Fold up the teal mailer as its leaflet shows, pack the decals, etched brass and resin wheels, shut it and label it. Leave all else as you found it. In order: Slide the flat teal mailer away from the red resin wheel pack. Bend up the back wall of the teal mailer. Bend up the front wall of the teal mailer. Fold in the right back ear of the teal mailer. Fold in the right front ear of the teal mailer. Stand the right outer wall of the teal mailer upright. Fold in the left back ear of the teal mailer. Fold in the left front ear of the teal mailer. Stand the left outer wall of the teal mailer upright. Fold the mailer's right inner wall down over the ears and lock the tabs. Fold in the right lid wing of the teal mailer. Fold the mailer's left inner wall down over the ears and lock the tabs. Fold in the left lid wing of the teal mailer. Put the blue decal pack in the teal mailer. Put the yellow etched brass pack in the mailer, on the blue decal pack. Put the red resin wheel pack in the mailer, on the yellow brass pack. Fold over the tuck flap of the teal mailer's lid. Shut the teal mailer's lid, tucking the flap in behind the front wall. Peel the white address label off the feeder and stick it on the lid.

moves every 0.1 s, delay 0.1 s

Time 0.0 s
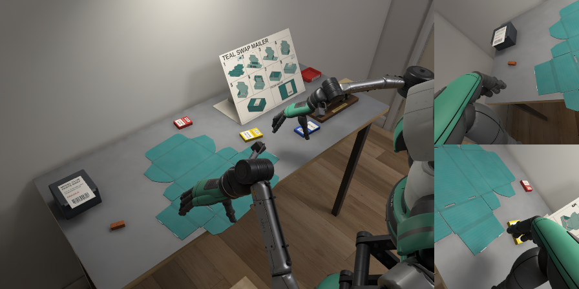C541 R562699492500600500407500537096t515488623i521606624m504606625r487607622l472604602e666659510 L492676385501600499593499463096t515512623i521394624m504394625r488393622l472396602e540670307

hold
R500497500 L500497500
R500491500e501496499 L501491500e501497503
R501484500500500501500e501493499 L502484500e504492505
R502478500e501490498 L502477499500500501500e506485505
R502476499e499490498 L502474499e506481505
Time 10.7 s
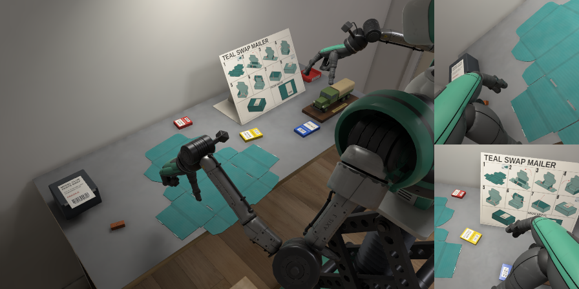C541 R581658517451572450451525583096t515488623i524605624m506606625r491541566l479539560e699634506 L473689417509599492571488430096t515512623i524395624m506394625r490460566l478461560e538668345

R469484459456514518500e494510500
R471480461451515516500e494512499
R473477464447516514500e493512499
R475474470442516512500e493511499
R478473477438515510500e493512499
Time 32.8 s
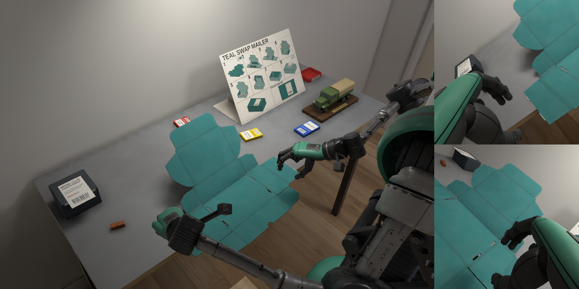C541 R556706448464593504414465537047t515516624i524578625m506578625r490540566l479539560e653666500 L477692373506599515556509418047t515484624i524422625m507422626r490460566l479461559e564664321

hold
hold
hold
hold
hold
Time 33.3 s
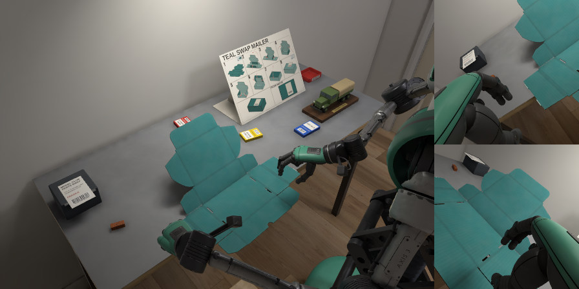C541 R555706446465593503413466535047t515516624i524578625m506578625r490540566l479539560e652666500 L478693370506599515558509419047t515484624i524422625m507422626r490460566l479461559e565664320

R502504491503502503500 L510504519499507501500
R501509483505504505500 L517510538498515502500
R501512477506504507500 L521514548497519503500
R501511477506504507500 L521513548497518503500
R502511477506504507500 L522513548497518503500
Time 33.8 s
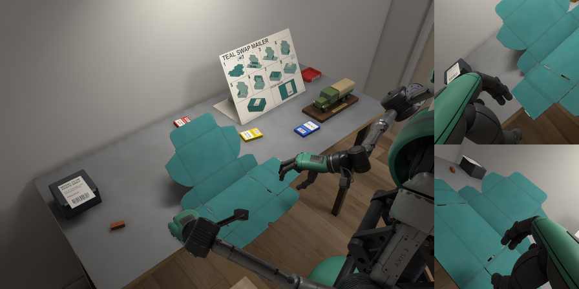C541 R556710440458590511417457536047t515516624i524578625m506578625r490540566l479539560e650672491 L485697384506599511541507409047t515484624i524422625m507422626r490460566l479461559e564666324

R502511478506505507500 L522512547497518503500
R502511479506505507500e490511475 L522512547498519503500
R501511479506504506500 L522513547498519502500
R499511482505503505500 L521513547498518502500
R498512486504502504500 L521513546497517503500
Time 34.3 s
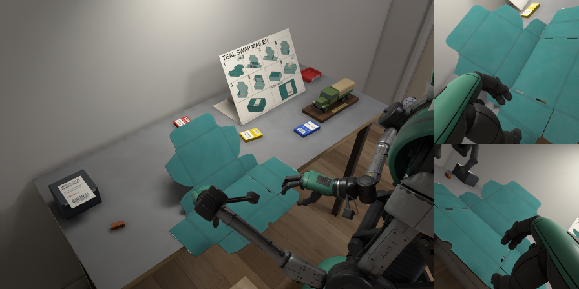C541 R556716428449582525427443537047t515516624i524578625m506578625r490540566l479539560e645678478 L498704410503600504505503400047t515484624i524422625m507422626r490460566l479461559e559668334

R496512491502501503500 L519514543498516503500
R495513493 L516516539498514502500
R493512495500500501500 L511518532499511501500
R493512496501500501500 L507521525500508501500
R493512496 L504523520500506501500
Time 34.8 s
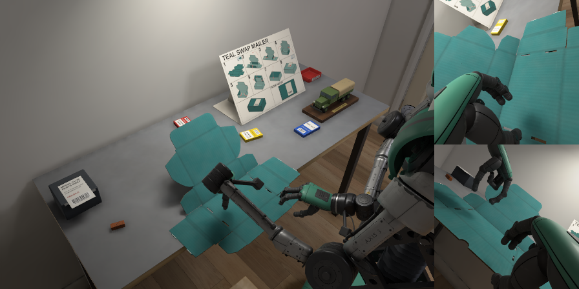C541 R553721425446580528429440537047t515516624i524578625m506578625r490540566l479539560e643680472 L505712427500600500483500401047t515484624i524422625m507422626r490460566l479461559e556671346

R494512496500500501500 L502523517500504500500
R494512496500500501500 L500522515500503500500
R494512496 L501521513500503500500
R496507497 L501519509
L500516506
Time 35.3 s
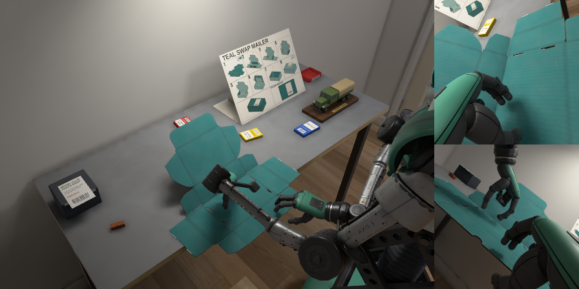C541 R550728423445579528430439536047t515516624i524578625m506578625r490540566l479539560e641681467 L506724435500600499476500403047t515484624i524422625m507422626r490460566l479461559e555672355

L500514503
L500513500
L501514499m499498500
R498501501
hold
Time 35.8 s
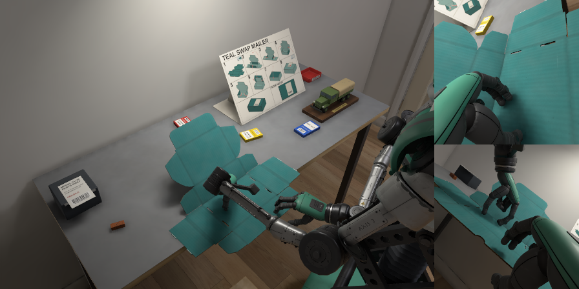C541 R550728423445579528430438536047t515516624i524578625m506578625r490540566l479539560e641681467 L506726437499600500476500403048t515486624i524424625m506423625r490460566l479461559e555672356

Li500498501
Lt499497501m500498501
Lt499496501i500497501
R497500501
R496501501 Lt499496500
Lt499496500i499496500
Lt499495500
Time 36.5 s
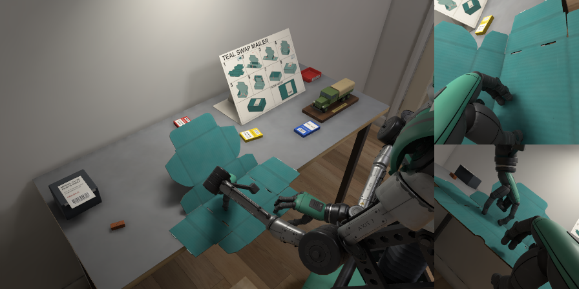C541 R549728423445579528430438536047t515516624i524578625m506578625r490540566l479539560e641681467 L506726437500600500476500403048t515486625i524424625m506422625r490460566l479461559e555672356

Lm501498500
hold
R495499503 Li500496501
R489497510 Lt499495500
R485494514e493495510 Lm500500501
R486491514 Lt498494500
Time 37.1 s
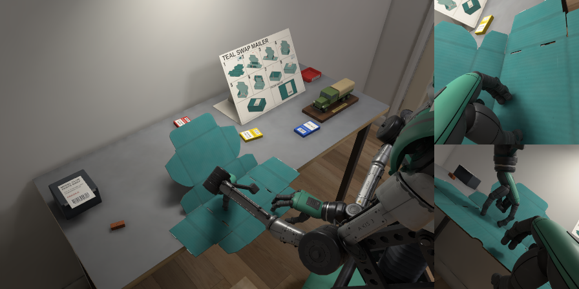C541 R546726426445579528430438536047t515516624i524578625m506578625r490540566l479539560e639680469 L506726437500600500476500403049t515485625i523422625m507421625r490460566l479461559e555672356

R488487512499500498500 Lt498494499m500501500
R489483510498500496500
R488480511497500494500 Li501496500
R485479513496500492500t499506500 Lm499502500
R482481516495500490500t499509500
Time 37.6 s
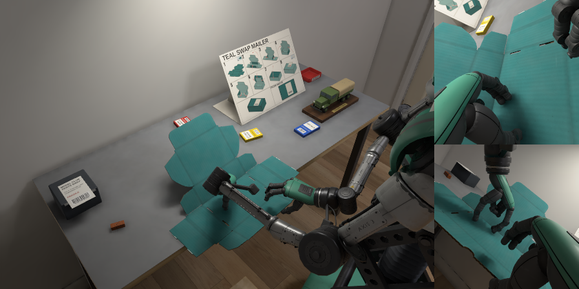C541 R542718431452584525425446539056t515507624i524578625m506578625r490540566l479539560e638677474 L506726437499600500476500403048t516483624i523420625m507421625r490460566l479461559e555672356

R479483519494500488500t500512500e488490512 Li501499500
R477488520494500487500t501515500e486489510 L502514498499501499500t498496500
R476494521494500488500t501516499e486489508 Li501501500
R477500521495500489500t500514499 Li501502500m501501500
R478504521495500490500t500514499 Lt498497501i501503501
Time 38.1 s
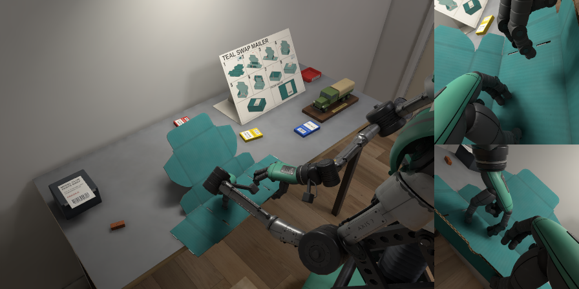C541 R533714439470594515416467543049t516514624i524578625m506578625r490540566l479539560e632672479 L506726437499600500476500403048t515483624i523419625m506422625r490460566l479461559e555672357

R482506517496500493500
R489505510 Li501504500
R499500503500501499500t500501500i500495500m500495500 Li501504500
R511491496500502499500t500497500 Lt498498500m500499500
R520483494500503498500t500496500 Li501504500
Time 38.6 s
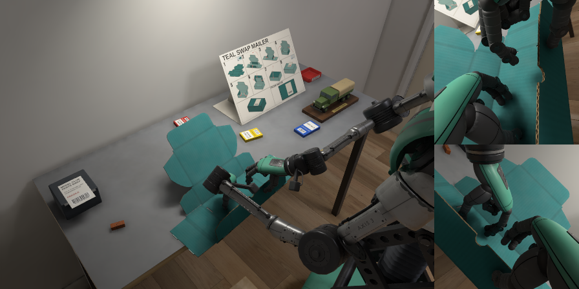C541 R533712442477597511415475545042t516517625i524573625m506574625r490540566l479539560e631671480 L506726437499600500476500403047t515483625i524421626m506423625r490460566l479461559e555672357

R526477498499504498500t499507499i499500500m500500499r500500499
R528477508499505497500t500512499i499500500m500500499r500500497l500501498e512500513
R527480520499506497500i500499500l501500497e515498518 Li500505500
R522486531499506497500t500508499i500497500m500498500r500500497l501500497e518496522
R516493541499505498500t499495501i501500500m500499501r500500502l500500502e522494525
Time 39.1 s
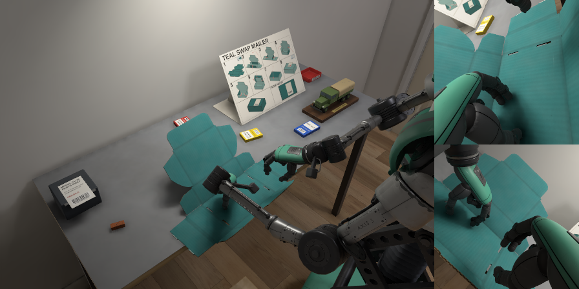C541 R546702448481598511418478553030t516528623i523572625m506573624r490540563l479539557e638671487 L506726437500600500476500403047t515484625i524421626m507422625r490460566l479461559e555672357

R512498548500504499500r500500502l500500502e525492527 Lt498498499i500505500
R510500551500504499500e527490526
R509501552500504499500t500497500r500500501l500500501e527488525
R509501552500504499500e527486524
R507501542 Lt499497500i499505499
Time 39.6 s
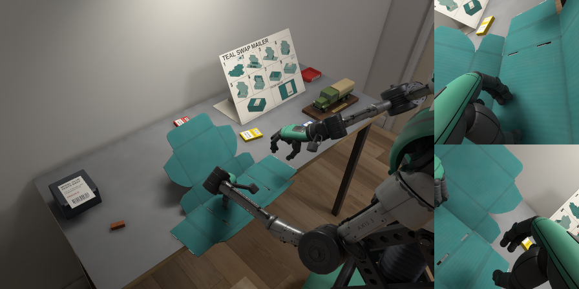C541 R553701473483598512421479558037t515521624i524573625m506573625r490540566l479539559e652666500 L506726438500600501476501403048t515485624i524422626m507422625r490460566l479461559e555672357

R503500523500501500500
hold
hold
Lt499497501
hold
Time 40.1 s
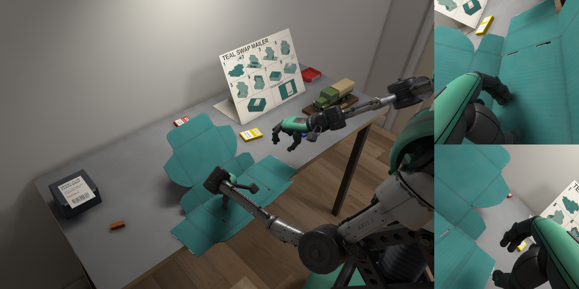C541 R554701479483598512422479559037t515521624i524573625m506573625r490540566l478539560e655664502 L506726437499600500476500403047t514484624i524424625m506421625r490460566l479461559e555672357

hold
R498502500 Li500502501
Lt500498501m500502501
R498502500 Li500500501
L501514496t500498500i500499500
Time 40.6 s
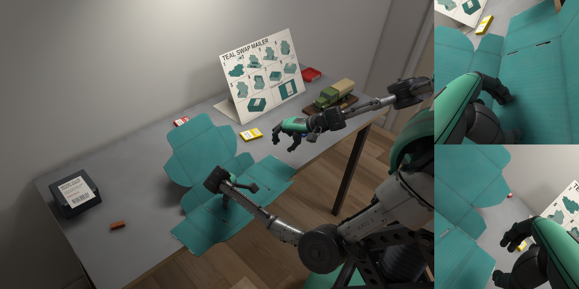C541 R554701479483598512422479559037t515521624i524573625m506573625r490540566l478539560e655664502 L506726437499600500476500403045t515484625i523426626m506422626r490460566l479461559e555672357

Li500498500
R497502502 Li500497500
R486510514497498503500 Lm500502500
R472519528493496507500 Li500496501
R465525534491495509500 Lt500499500
R465526531491495508500 Li500495501
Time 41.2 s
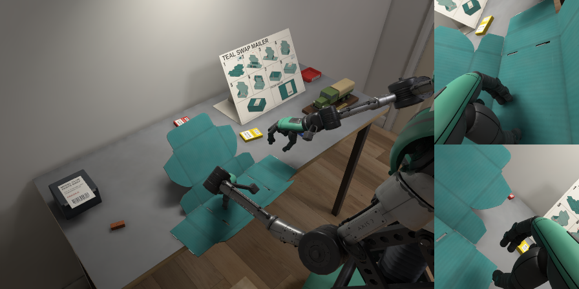C541 R545708488475597504421477557037t515521624i524573625m506573625r490540566l478539560e656664503 L506726437499600500475500403045t515483624i523425625m506421625r490460566l479461559e555672356

R469526520493496507500e490501498
R472526508495497505500 Li501494500m500502500
R476526495497498503500 Lt501500500i501493500
R480525486
R486519481
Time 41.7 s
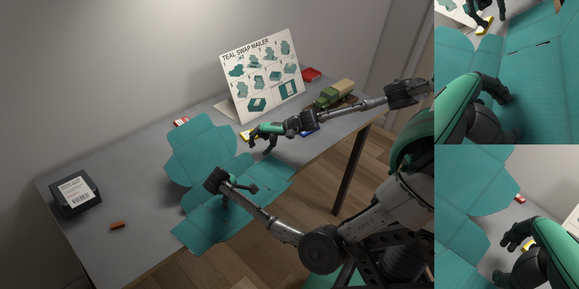C541 R533719491468595495420476555037t515521624i524573625m506573625r490540566l478539560e649666498 L506726437499600500475500403046t515483624i524423625m506422625r490460566l479461559e555672356

R493511481 Lt500501501i500494501
R500500480501500500500i500499500
R507494479502501500500 Lm499502500
R509491476503501501500
R509490475504500501500i500498500
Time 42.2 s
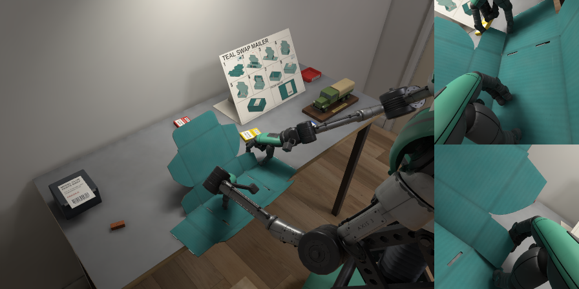C541 R533720480467594498421474556037t515521624i524573625m506573625r490540566l478539560e649670494 L506726437499600500475500403045t515483624i524423625m506424625r490460566l479461559e555672356

R505492473506500502500e500505492 Lt501502500i501493500m500499500
R500495472507501503500
R492498474507501503500
R485500477507501503500 Lt501503501m501498500
R478502484507501503500 Lt501504501i500494501
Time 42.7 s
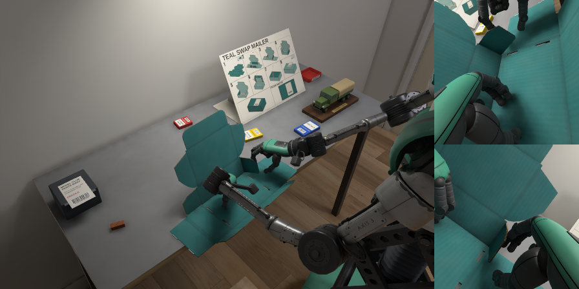C541 R533718468463593508423465553036t515521624i523572625m506573625r490540566l478539560e645674487 L506726437499600500475500403045t515482624i524422625m506424625r490460566l479461559e555672357

R474505488505501503500
R471508494504501502500
R472510497503501501500 Lt501505501
R481507499i501501501
R492502500t500502500i500499500m500498500
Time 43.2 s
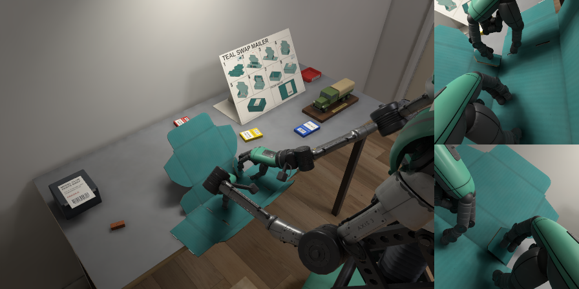C541 R520721464460590517426458552036t515521624i524571625m506573625r490540566l478539560e634674478 L506726437500600500475500403046t515483624i524422625m507422625r490460566l479461559e555672357

R505490498499500498500t500505500i500496500m500495500e502498508 Lt501506501
R515478495498500495500
R520472493497500493500t500507499i500496499m500497499l500500499
R521471492496501493500t501517496i499491498m500493498r500500497l501500498 Lt501506501
R521471492496501493500t502522493i499489497m500491496l501500497
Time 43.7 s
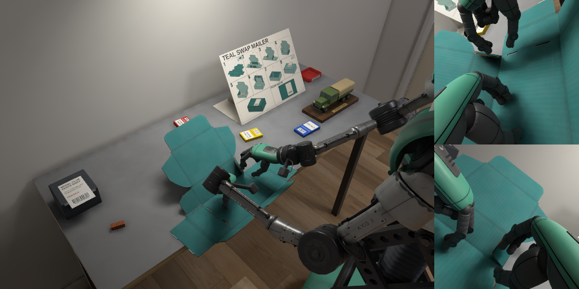C541 R526712461466593514423464553025t515527624i524566625m506568625r490540566l478539559e638674482 L506726437499600500475500403046t515483624i524423625m507422625r490460566l479461559e555672357

R520472492497500493500t501514496i499493499m500493498 Lt501507501
R513481495498500495500t499488503i501507502m500505502r500500502l500500502e501497506
R504493498499500497500l500500502 Li500493501
R499500501
Rl500500501
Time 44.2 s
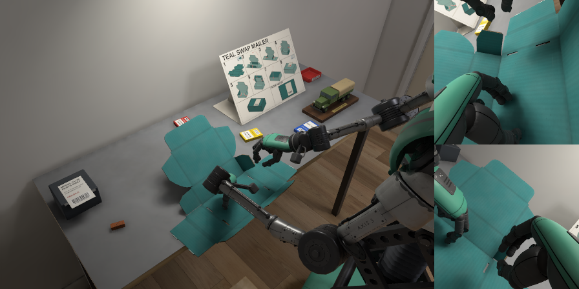C541 R534702458473596510421472555022t515530624i524566625m506567625r491540565l479539559e639673484 L506726437499600500475500403046t515483625i524423625m507422625r490460566l479461559e555672357

Lt501507500
R507499498500500498500 Lt501508500
R526496493501501496500
R542495489501501494500 Li500492500
R548500488501501494500e524505505
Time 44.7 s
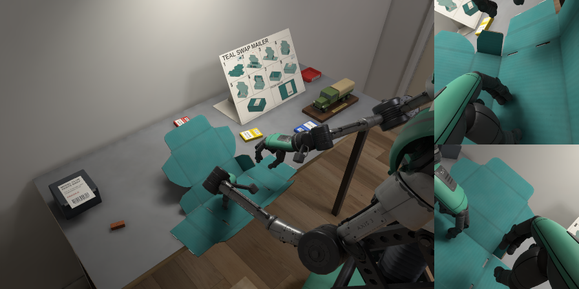C541 R541701456476596511421474555026t515526624i524567625m506568625r491540566l479539560e644674485 L506726437500600500475500403046t515484624i524423626m507422625r490460566l479461559e555672357

R544510489501501495500e525505505
R535522491501501496500e524505502
R525531493e521505500
R512535495 Lt502508500
R500534498 Lt502508501
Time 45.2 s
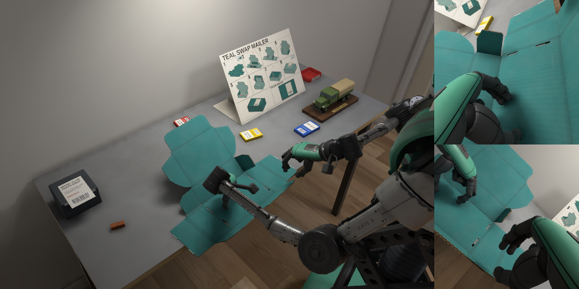C541 R560710451482598512420478556026t515526624i524567625m506568625r491540566l479539560e655677486 L506726437500600500475500403047t515484624i523422625m507422625r490460566l479461559e555672357

R490527500 Li501492501
R484517504 Lt502508501
R481506508
R479497511 Lt502509501
R477491512
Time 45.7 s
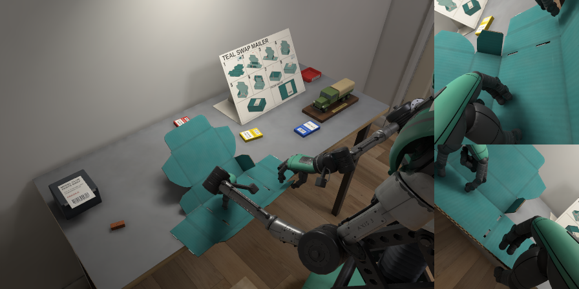C541 R555719453482598512420478556027t515526624i524567625m506568625r491540566l479539560e651677484 L506726437500600500475500403047t515484624i524422626m507422625r490460566l479461559e555672357

R475488511e483494503 Li500493500
R473489506
R472491499
R474495491t501503500 Lt501507500
R478498484 Lt500498500i500501500m499502500r500500499
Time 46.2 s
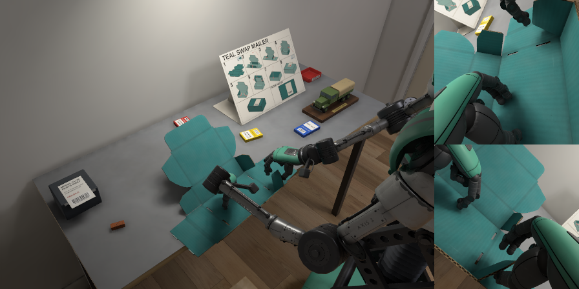C541 R542714456482598512420479556029t514524624i524567625m506568625r491540566l479539560e641675482 L506726437499600500475500403049t515484625i524420625m507422625r490460566l479461559e555672357

R483502478t502504500 Lt500492499i500505500m499504499r500500497l500500498
R488505474 Lt501488499i500507500m499505499l501500497
R493508472e488502482 Lt501489499r500500497
R497508475t502501500e491501486 Lt501491499i500507500r500500497l501499497
R499505486t502500500 Lt500494500i499506500m500499501
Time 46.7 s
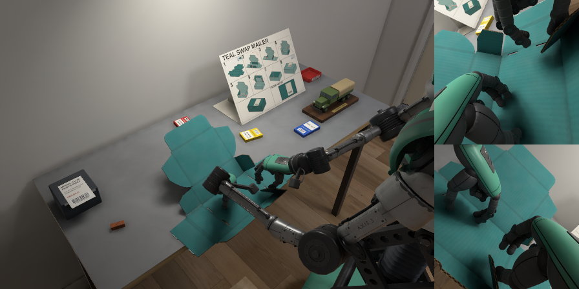C541 R536716442482598512420478556024t515528624i524567625m506568625r491540566l479539560e634676473 L506726437500600500476500403045t515483624i524419626m506427624r491460563l479461556e555672357

R498497499t502495500i500504500m500504500 Lt500496500r500500497l500500498
R496483510500499500500t502487500i500509500m500509500 Lt500497500i500505500m501498501r499499498l500499498
R495471517500498501500t501479499i500514500m500514500 Lt500498500m501498500l500500499
R497467519501498502500t501476499i500515500m500515500 Lt500498500r499499501l500500501
R502471518502497503500t499484499m500510500 Lt500499500i500504500m500498500r500500502l500501502
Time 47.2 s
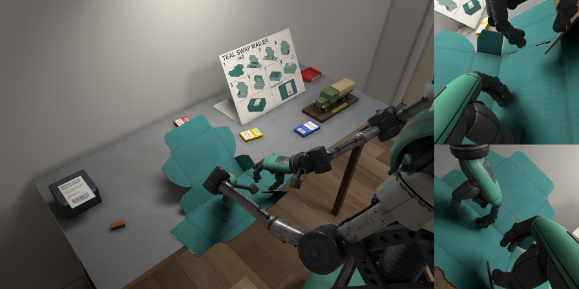C541 R536706446480597513419477554055t517510624i524581626m506581625r491540566l479539560e634675477 L506726437500600500476500403047t515483624i524419625m507424625r490459560l479460554e555672357

R511479518503496505500t499496500 Ll500501503
R522489517504495507500t498503501e527498527 Lt500498500r500500502
R533499516505494509500t499504501e540498531 Lt500496500i500504500m500501500
R541505516506493510500 Lt500494500i500505500m500502500r500500499l501499499
R545509516506493510500 Lr500499498l501499498
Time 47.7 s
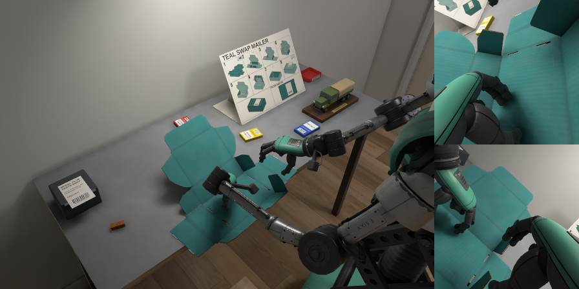C541 R546700454468593517418464545064t515507624i524586625m506586625r491540566l479539560e651673490 L506726437500600500476500403047t515484624i524420625m506424625r490459563l478461557e555672357

R539509513505494509500
R522506507 Lt500496500r500499498l500500498
Lt500497500i500504500m500499500r500500499l500500499
R497501501500500500500 Lt500498500r500501500l500500501
Lm500498500r500501502
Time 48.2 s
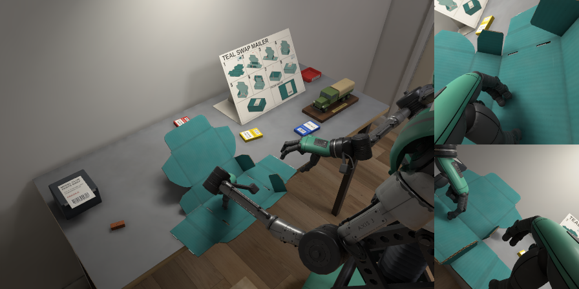C541 R559702458457588520420453537063t515507625i524586625m506586625r491540566l479539560e664671496 L506726437500600500476500403047t515484624i524420625m506425625r490459560l479460554e555672357

hold
R498509501501500502500 Lr500500502l500501501
R498528501502499506500 Lt500496500m500501500r500500501
R498544501504498508500e507505493 Lt500495500i500505500r500500499l501500500
R497548500504498508500e502507491 Lm500502500r500499498l501499499
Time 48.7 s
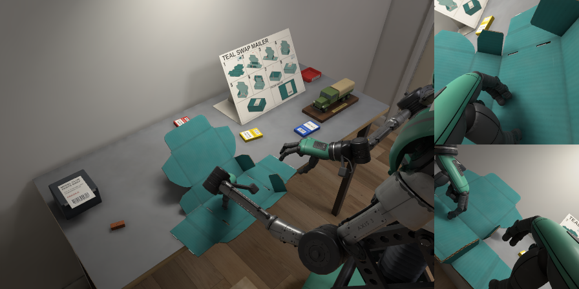C541 R559709459452585521423448535063t515507625i524586625m506586625r491540566l479539560e666672494 L506726437500600500476500403047t515484624i524420625m506424625r490459562l478461556e555672357

R494542502502499506500 Lm500501500
R491533504501501502500 Ll500500499
R487521506 Lt500497500i500504500m500499500
R485511509500501500500
R485502510 Lt500498500r500500501l500500501
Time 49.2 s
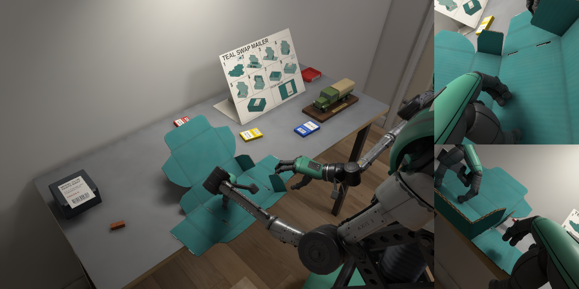C541 R555726461446581524426441533063t515507625i524586625m506586625r491540566l479539560e663675489 L506726437500600500476500403047t515484624i524420625m506424625r490459561l479460555e555672357

R487494508500499500500
R489487505500498500500 Lt500497500r500501502
R492483503500497500500
R492480501500495500500e498491512 Lt500496500r499500500
R491479499500494500500t500504500e497490513
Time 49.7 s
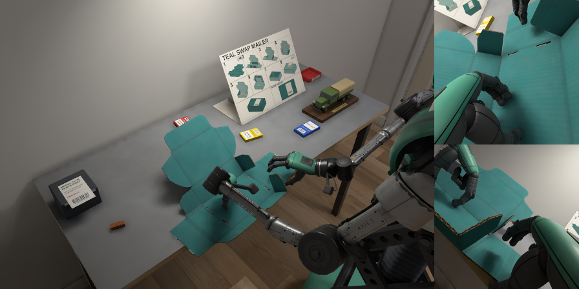C541 R550720463445580522425441530068t515503624i524586625m506586625r491540566l479539560e662673493 L506726437500600500476500403047t515484624i524420625m506424625r490459562l478460556e555672357

R489479497500492499500 Li500505500r500499499l501500499
R488479494500489499500t499507500 Lr500500499
R486479491500487498500t499508500
R485481489499486496500t499509500
R483483486499485494500
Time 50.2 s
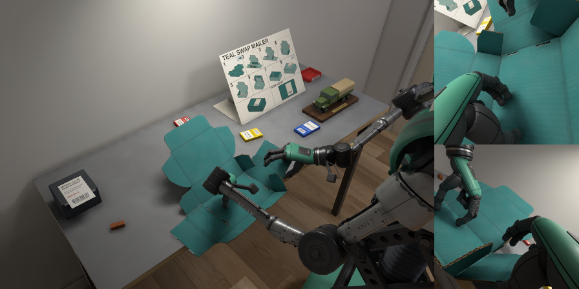C541 R544710459444582511419443515065t514506624i524586625m506586625r491540566l479539560e658668499 L506726437500600500476500403047t515484624i524420625m506424625r490459561l479460555e555672357

R482485485499485493500t501507500
R481486483499486491500
R480489482499488490500t503508500e466479510
R482491484499490491500
R489495491t505510501
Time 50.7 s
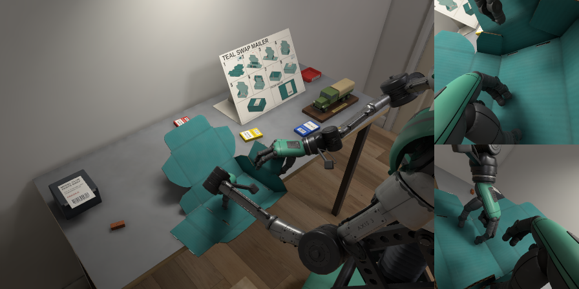C541 R537705451455589500411455497067t511504624i524586625m506586625r491540566l479539560e645659505 L506726437500600500476500403047t515484624i524420625m506424625r490459561l479460555e555672356

R498496497499499497500t506512501
R508496500499501496500t507514501
R515495500499501493500t507515501
R517495498500501490500t507514500 Li499503500
R515496494500502488500t507511500 Lt501496500
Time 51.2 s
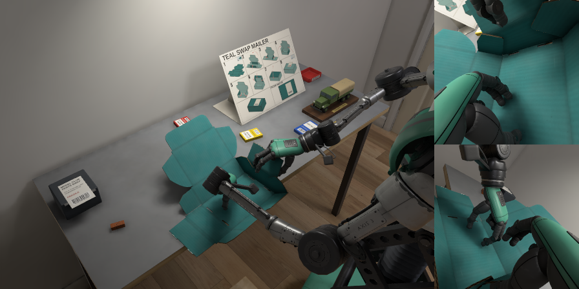C541 R540703449463593498407463495061t513509625i524586625m506586625r491541566l479539560e644655507 L506726437500600500475500403048t514485624i524421625m506424625r490459561l479460555e555672356

R512495492500503487500 Ll500500501
R510497493500503488500t498495500 Lr500500501
R505499497t496491500
Rt496491500 Lt501496500
hold
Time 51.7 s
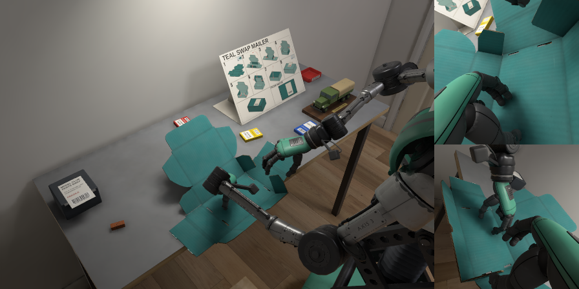C541 R546701446478598499402478498061t516510625i524586625m506586625r491540566l479539560e641653507 L506726437500600500475500403048t514484624i524420625m506424625r490459562l478460556e555672357

R498501501500500499500t499497500 Lr500500499
hold
hold
R488498500500497498500t500504500i500496500m500496500 L502503496
R478495500501493496500i500495500m500495500 L503492494
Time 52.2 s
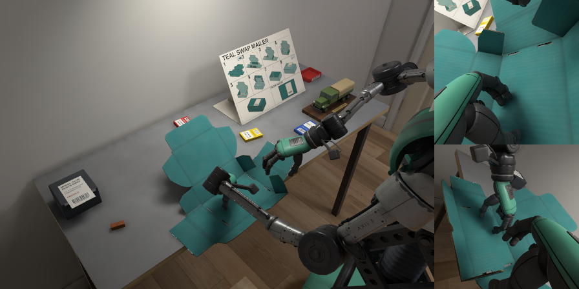C541 R546701446479598499402479497063t515508625i524586625m506586625r491540566l479539560e639652507 L506726437500600500475500403047t514484624i524420625m506424625r490459561l478460556e555672356

R473493500501491496500m500495500e476482499 L502481494500499500500
R476494500501491496500t500504500i500495500m500495500 L500472494501498500500i501502500m500502500r500501505l500501504
R477499501500492495500t500504500 L499468490502494500500t500499500i500501500m500501500
R477505503501494494500 L495466486502490500500t501488498i500506499m500506499r500500502l501500501
R476510505501496494500i500498500m500498500 L490466482503487500500t500501500i500501500m500500501r500500501l501500501e504499482
